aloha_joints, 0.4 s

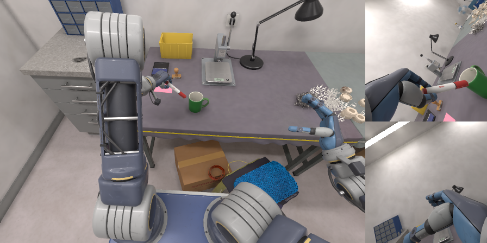R joints -44 -59 -102 143 71 54 -82, 450 -298 398, 50 87 4, 78 -46 42, 81, tips 13 -10 103, 18 89 104, 3 90 105, -11 90 102. L joints 0 36 -15 119 -55 -60 24, 755 106 215, 48 -27 -84, -67 50 -55, 4, tips 14 -28 104, 13 -51 106, 5 -38 53, -9 -36 46. Torso joints 515. Camera 135 4 757, 60 4 -80, 6 -100 0
[-0.001, 0.629, -0.261, 2.081, -0.968, -1.053, 0.426, 0.05, 0.014, -0.028, 0.104, 0.013, -0.051, 0.106, 0.005, -0.038, 0.053, -0.009, -0.036, 0.046, -0.770, -1.027, -1.780, 2.489, 1.238, 0.940, -1.432, 1.00, 0.013, -0.010, 0.103, 0.018, 0.089, 0.104, 0.003, 0.090, 0.105, -0.011, 0.090, 0.102, 0.515]

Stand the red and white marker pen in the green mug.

[-0.215, 0.516, -0.286, 2.089, -0.826, -0.783, 0.182, 0.00, 0.016, -0.043, 0.099, 0.015, -0.035, 0.101, 0.005, -0.037, 0.053, -0.009, -0.036, 0.047, -0.769, -1.027, -1.780, 2.489, 1.238, 0.940, -1.432, 1.00, 0.013, -0.010, 0.103, 0.018, 0.089, 0.104, 0.003, 0.090, 0.105, -0.011, 0.090, 0.102, 0.515]
